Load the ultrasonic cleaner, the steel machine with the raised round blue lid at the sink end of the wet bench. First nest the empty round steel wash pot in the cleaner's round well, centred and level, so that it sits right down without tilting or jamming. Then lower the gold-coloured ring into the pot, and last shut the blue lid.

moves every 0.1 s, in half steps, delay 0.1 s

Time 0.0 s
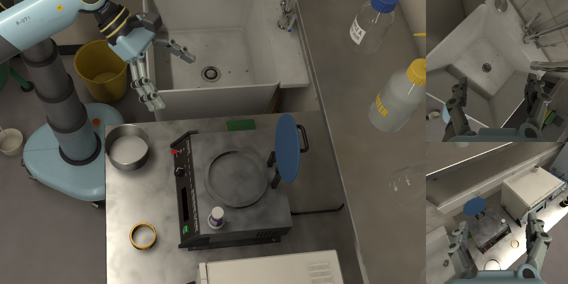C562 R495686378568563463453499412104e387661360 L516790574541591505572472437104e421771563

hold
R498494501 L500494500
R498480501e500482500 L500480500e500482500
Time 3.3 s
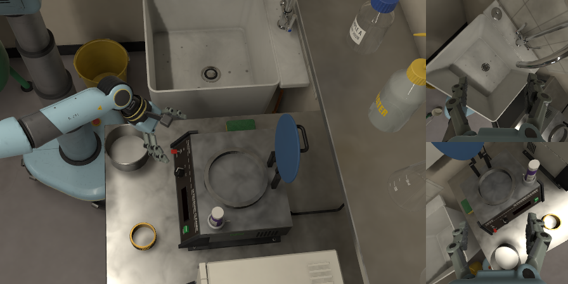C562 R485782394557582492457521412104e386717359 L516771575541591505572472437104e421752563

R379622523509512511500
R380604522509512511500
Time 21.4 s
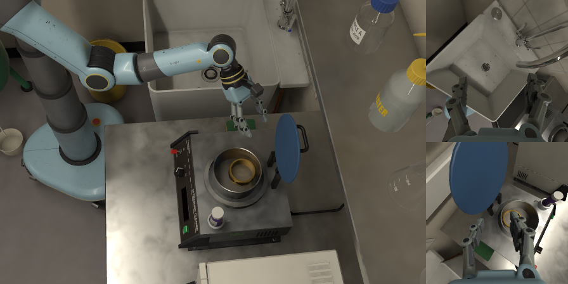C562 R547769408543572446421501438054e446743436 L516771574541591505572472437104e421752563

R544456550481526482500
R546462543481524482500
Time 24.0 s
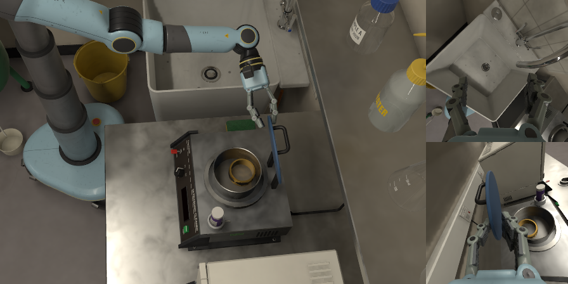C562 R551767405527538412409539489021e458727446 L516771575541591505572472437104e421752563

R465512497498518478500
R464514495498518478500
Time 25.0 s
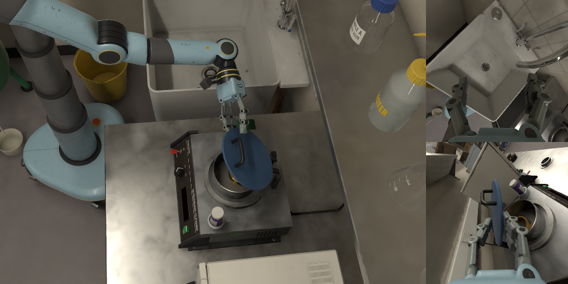C562 R533779403520525405437577507021e446742446 L516771575541591505572472437104e421752563

R472542496501502472500
R476546498504500472500
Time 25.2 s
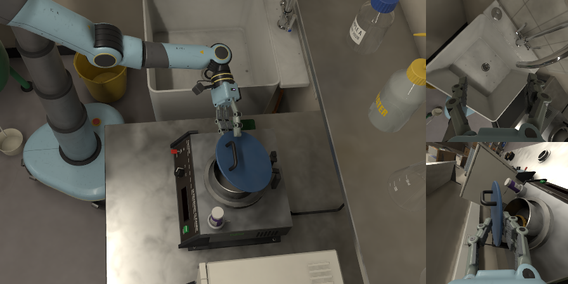C562 R530784402522523405446584508021e443745446 L516771575541591505572472437104e421752563

R480548498505496474500
R484546499506494478500
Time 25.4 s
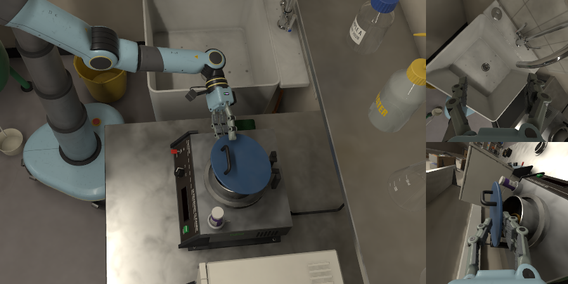C562 R528789402525523406455589509021e440748445 L516771575541591505572472437104e421752563

R490538500506494482500
R494530499507496487500
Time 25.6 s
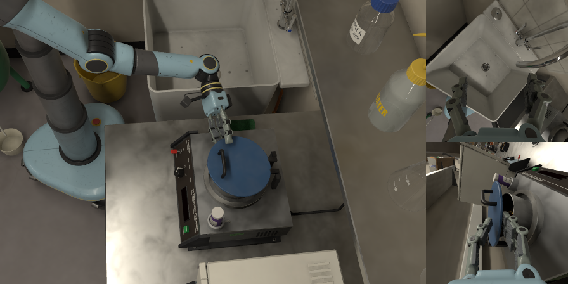C562 R526794402529523407461591511021e437750445 L516771575541591505572472437104e421752563

R497524500505496491500
R498518501504496492500
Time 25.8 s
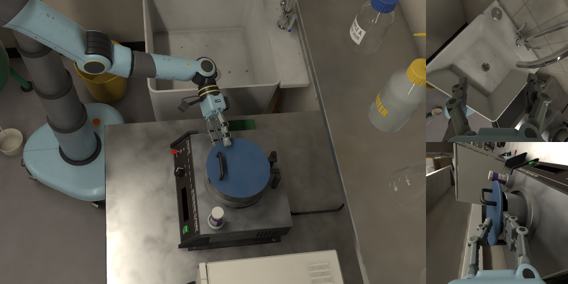C562 R526797402531524408464593512021e436750445 L516771575541591505572472437104e421752563

R498514501505496494500
R497512500504498495500
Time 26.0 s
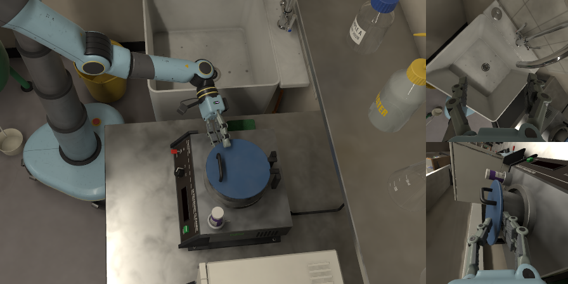C562 R526798402533525409467593513021e435751445 L516771575541591505572472437104e421752563

R499508498501500494500
R500504500
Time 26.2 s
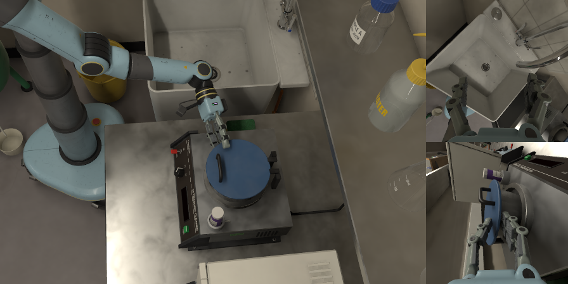C562 R526799402534524409469594514021e436751444 L516771575541591505572472437104e421752563

hold
hold
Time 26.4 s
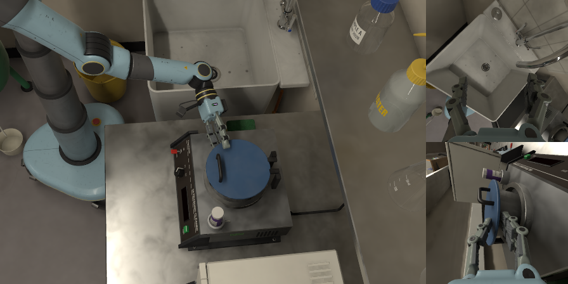C562 R526800402534524409469594513021e436751444 L516771575541591505572472437104e421752563

R498498507506502498503
R499498511513506497504
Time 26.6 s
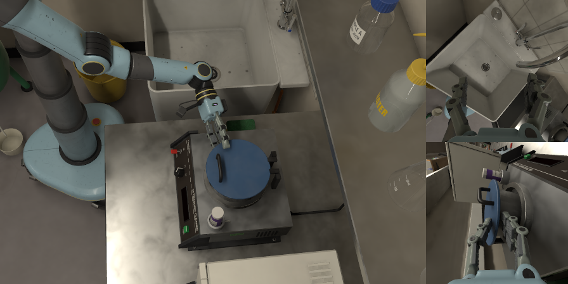C562 R526799403533525409470594515022e436751445 L516771574541591505572472437104e421752563

R498498514516510498500
R499496516516510498500
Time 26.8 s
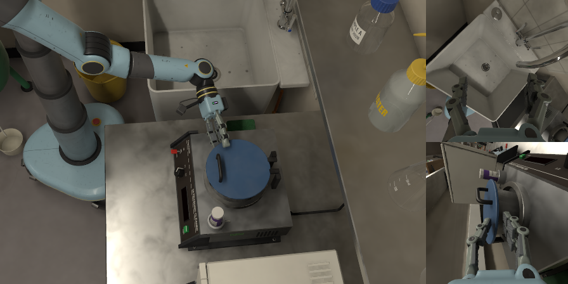C562 R526799404530530410472593522025e436751445 L516771575541591505572472437104e421752563

R499498518516508498500
R500500520516508498503
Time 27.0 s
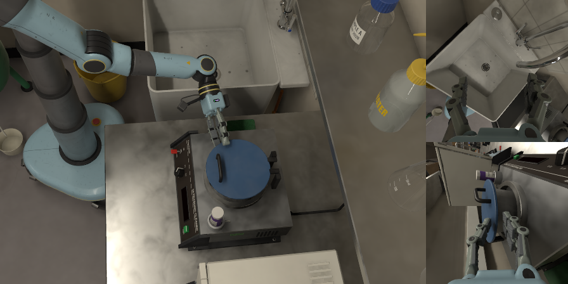C562 R526799406528536411473592528025e437750446 L516771575541591505572472437104e421752563

R501498527520510500500
R501498534524510499500
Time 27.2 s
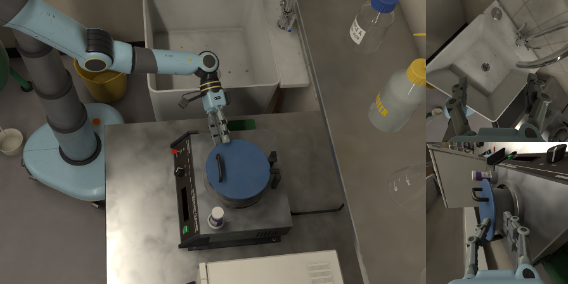C562 R526799409525542413475590536028e438749447 L516771574541591505572472437104e421752563

R500494543529512498500
R498488550532512498524
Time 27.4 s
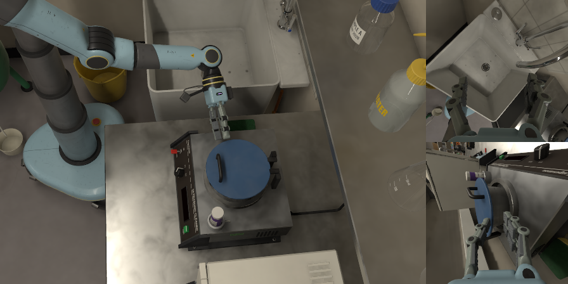C562 R526799413521551416478586546028e438748448 L516771575541591505572472437104e421752563

R495468559524510499500
R489450561514508499540
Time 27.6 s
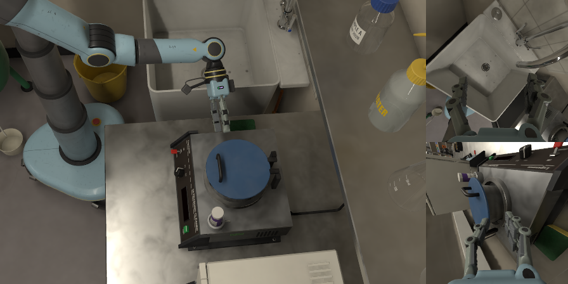C562 R526796420518559421480581555046e438748451 L516771574541591505572472437104e421752563

R484440548500504500533
R482442529487498503530
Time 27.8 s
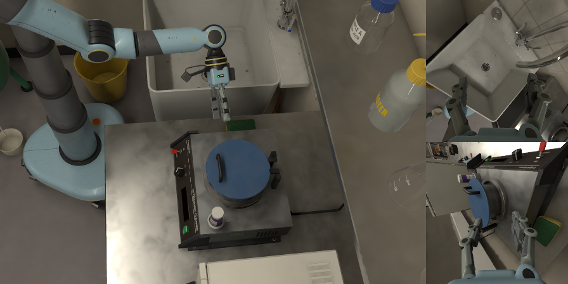C562 R524789426517560422481580557074e437748454 L516771575541591505572472437104e421752563

R487454515484496502500
R491468507487498503500
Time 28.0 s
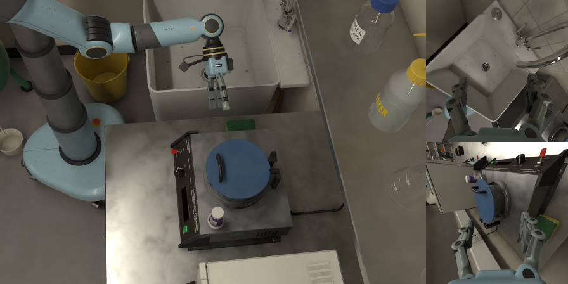C562 R523784428518556419479583552090e435749457 L516771575541591505572472437104e421752563

R494482502491500502500
R497494500
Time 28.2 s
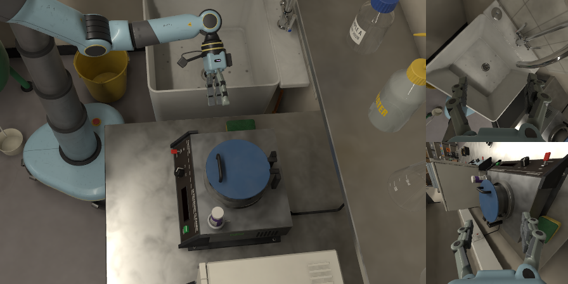C562 R522782428518553417479584549090e435749458 L516771575541591505572472437104e421752563

hold
hold
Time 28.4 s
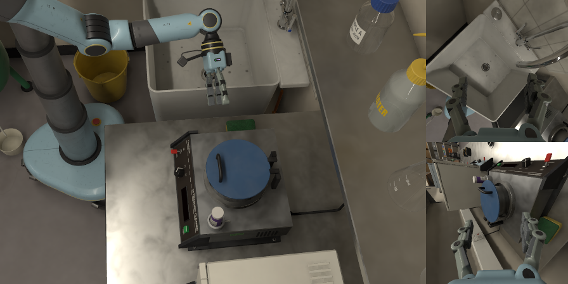C562 R522782428518553417479585549090e435749458 L516771575541591505572472437104e421752563

hold
hold
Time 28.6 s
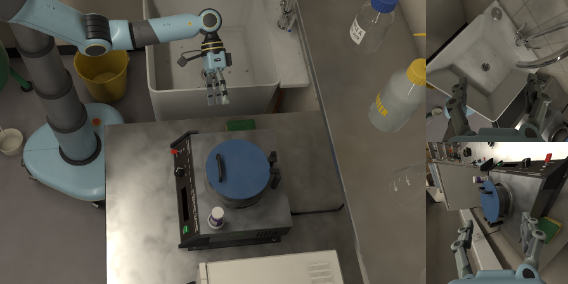C562 R522782428518553417479585549090e435749458 L516771575541591505572472437104e421752563

hold
hold
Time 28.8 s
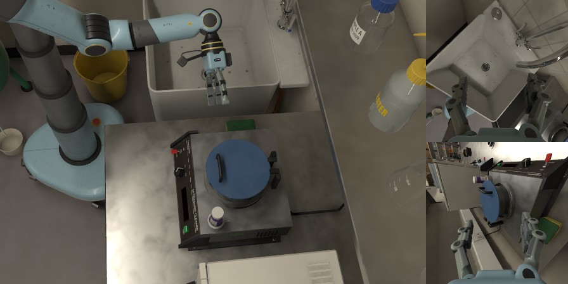C562 R522782428518553417479585549090e435749458 L516771575541591505572472437104e421752563

hold
hold
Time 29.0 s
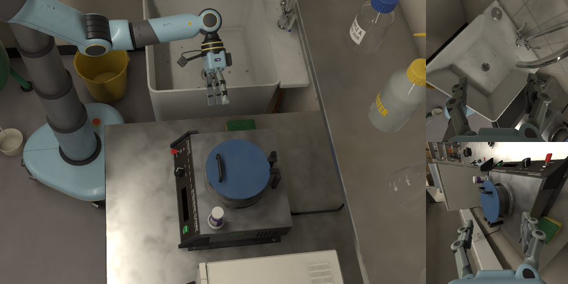C562 R522782428518553417479585549090e435749458 L516771575541591505572472437104e421752563

hold
hold
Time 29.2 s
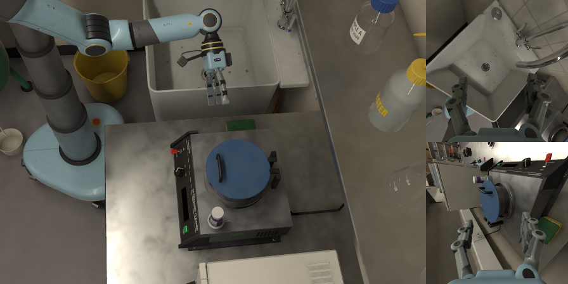C562 R522782428518553417479585549090e435749458 L516771575541591505572472437104e421752563

done
